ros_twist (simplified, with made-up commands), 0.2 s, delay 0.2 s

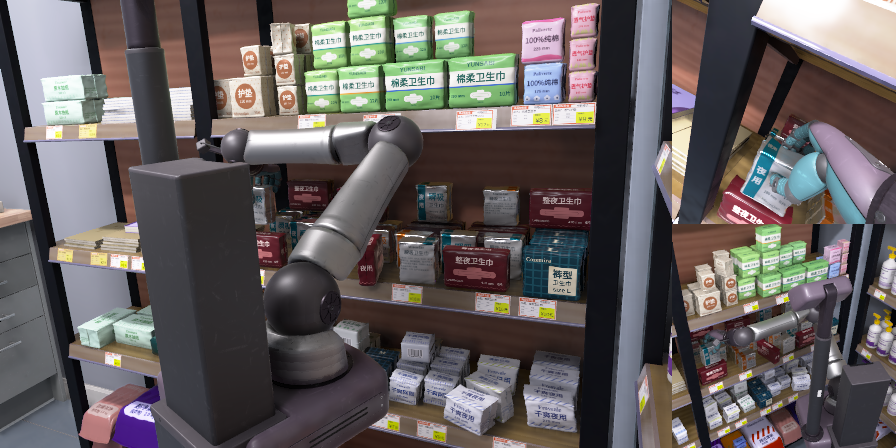R 340 531 1079, 19 41 -89, 82 44 37, 32, tips 16 24 124, 21 70 125, 4 72 124, -12 69 121, -28 70 109. Base. Camera -391 -607 1330, 64 73 -25, 74 -67 -7

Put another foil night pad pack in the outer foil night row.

twist: {linear: {x: 0.021, y: 0.023, z: 0.003}, angular: {x: 0.02, y: -0.02, z: 0.00}}
gripper: {position: 0.018}
thumb: {thumb_x: 0.000, thumb_y: -0.020, thumb_z: 0.001}
index: {index_x: 0.000, index_y: 0.005, index_z: 0.003}
middle: {middle_x: 0.000, middle_y: 0.000, middle_z: 0.000}
ring: {ring_x: 0.000, ring_y: -0.006, ring_z: 0.001}
little: {little_x: 0.000, little_y: 0.000, little_z: 0.000}
cmd_vel: {linear: {x: 0.000, y: 0.000}, angular: {z: 0.00}}
